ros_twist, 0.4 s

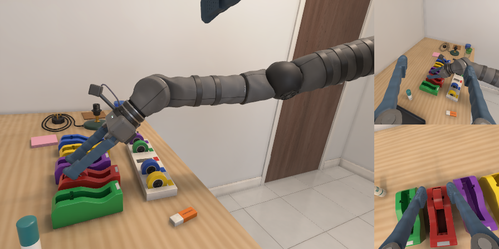R 792 131 78, 55 50 -67, 67 -74 0, 44. L 534 219 415, 88 -39 -28, -44 -89 -11, 124. Camera 418 487 355, 28 -90 -33, -94 -32 8

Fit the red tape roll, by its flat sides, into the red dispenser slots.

right_twist: {linear: {x: -0.031, y: -0.028, z: 0.137}, angular: {x: 0.00, y: 0.00, z: 0.00}}
right_gripper: {position: 0.044}
left_twist: {linear: {x: 0.000, y: 0.000, z: 0.000}, angular: {x: 0.00, y: 0.00, z: 0.00}}
left_gripper: {position: 0.124}
